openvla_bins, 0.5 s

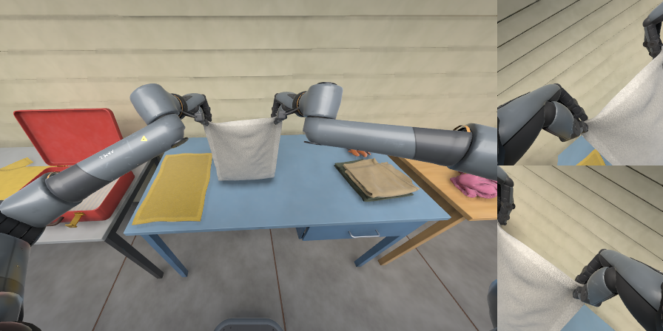R 96 -166 586, -18 38 91, -22 -92 34, 0, tips 15 37 124, 24 50 125, 6 50 126, -13 48 121. L -146 -158 574, 15 36 92, -14 93 -34, 0, tips 17 -38 124, 24 -54 126, 6 -52 127, -13 -47 121. Base. Head 0 43. Camera 1507, 0 -73 -68

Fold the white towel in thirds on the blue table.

130 176 112 128 128 128 0 128 128 128 128 128 128 128 128 128 128 128 128 131 178 112 128 128 128 0 128 128 128 128 128 128 128 128 128 128 128 128 128 128 128 128 128
